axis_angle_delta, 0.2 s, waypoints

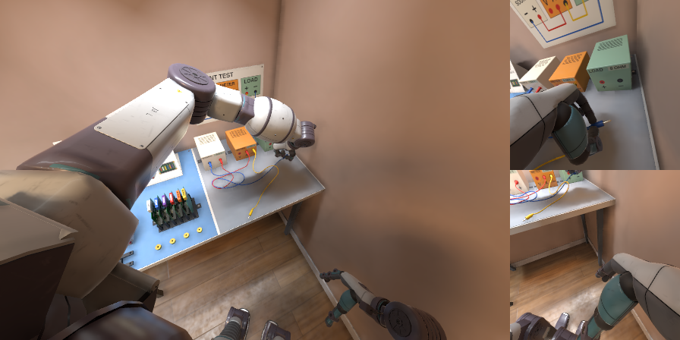R 230 -201 -22, -35 45 -82, 93 4 -37, 119, tips 21 -14 152, 30 130 154, 6 130 154. L 763 80 68, 10 -17 -98, -28 -95 14, 0, tips 24 -43 132, 28 -69 135, 9 -55 79. Base. Head 19 49. Camera 99 25 724, 62 21 -76, 32 -95 0

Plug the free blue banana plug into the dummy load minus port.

right position: 0.0 0.0 0.0; thumb: 0.0 0.0 0.0; index: 0.0 0.0 0.0; middle: 0.0 0.0 0.0
left position: 0.0 -0.3 0.8; rotation: -0.41 0.16 0.90 16.1; thumb: 0.1 -0.4 -0.2; index: 0.1 0.4 -0.3; middle: 0.0 0.0 0.0
